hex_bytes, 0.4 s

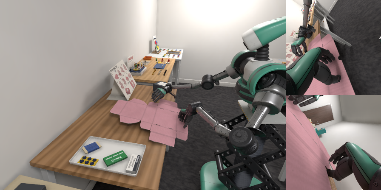R 103 609 1280, -71 54 -44, -3 -65 -76, 22, tips 15 16 124, 21 53 126, 4 53 125, -12 54 122, -27 55 109. L 290 659 1028, -25 97 7, -15 3 -99, 52, tips 15 -13 125, 21 -80 125, 4 -81 125, -12 -82 121, -28 -83 109. Base. Camera 1437, 0 40 92, 100 -1 0

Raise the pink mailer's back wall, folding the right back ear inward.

800800800800800800FFF7FF8DF7E87FD7D47E68037F57EE8007C88017FB7C780180080080080080080076C800800800800800800800800800800800800800800800800800800
